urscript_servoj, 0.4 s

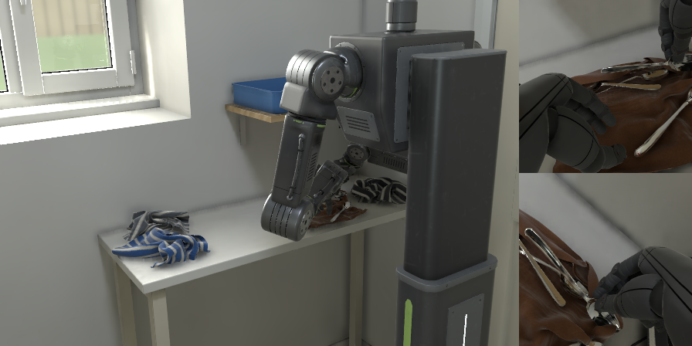R joints 0 21 -26 112 -6 -71 41, 456 -167 854, 5 -1 -100, 99 -14 5, 0, tips 13 45 103, 20 54 105, 6 56 105, -9 36 47, -18 35 42. L joints 5 14 -57 106 -20 -61 83, 386 -60 841, 12 -43 -90, -99 -16 -6, 20, tips 13 -23 104, 18 -56 105, 4 -56 105, -11 -56 102, -24 -58 92. Torso joints 824. Base. Camera -828 902 1420, 82 -50 -29, -53 -85 -3
servoj([-0.0041, 0.3631, -0.4479, 1.9614, -0.1127, -1.2415, 0.7145]) # right
rq_move(255) # right
set_thumb([0.013, 0.045, 0.103]) # right
set_index([0.020, 0.054, 0.105]) # right
set_middle([0.006, 0.056, 0.105]) # right
set_ring([-0.009, 0.036, 0.047]) # right
set_little([-0.018, 0.035, 0.042]) # right
servoj([0.0859, 0.2426, -1.0031, 1.8525, -0.3569, -1.0691, 1.4512]) # left
rq_move(192) # left
set_thumb([0.013, -0.023, 0.104]) # left
set_index([0.018, -0.056, 0.105]) # left
set_middle([0.004, -0.056, 0.105]) # left
set_ring([-0.011, -0.056, 0.102]) # left
set_little([-0.024, -0.058, 0.092]) # left
set_torso([0.824])
set_base([0.000, 0.000, 0.0000])

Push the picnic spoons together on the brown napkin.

servoj([-0.0008, 0.3685, -0.4530, 1.9626, -0.1104, -1.2439, 0.7206]) # right
set_thumb([0.014, 0.056, 0.098]) # right
set_index([0.019, 0.048, 0.104]) # right
set_middle([0.005, 0.052, 0.103]) # right
servoj([0.0846, 0.2220, -1.0197, 1.8300, -0.3901, -1.0718, 1.4891]) # left
rq_move(191) # left
set_thumb([0.012, -0.023, 0.104]) # left
set_base([0.000, 0.000, -0.0003])
